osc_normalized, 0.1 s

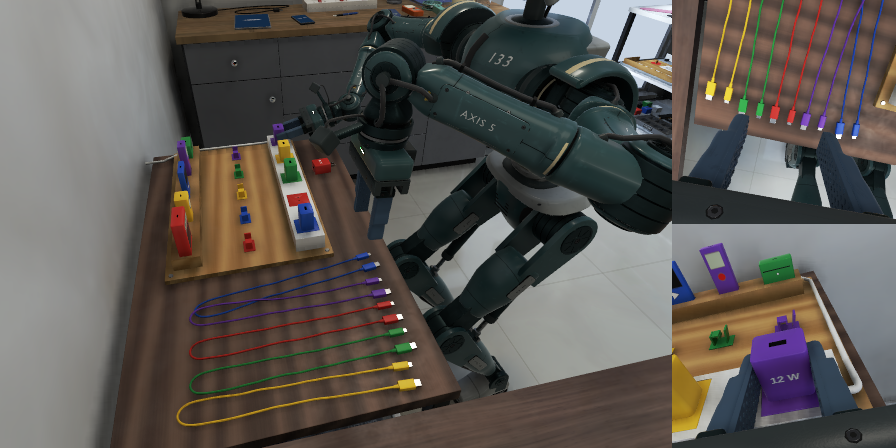R 500 -321 59, 97 -1 -26, -1 -100 1, 37. L 461 324 234, 10 0 -100, 0 -100 0, 56. Base. Camera 633 794 614, -20 -76 -62, -97 25 0

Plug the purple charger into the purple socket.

[-0.001, -0.001, 0.024, 0.002, -0.022, 0.000, -0.02, 0.000, 0.000, 0.000, 0.000, 0.000, 0.000, -0.02, 0.000, 0.000, 0.000]
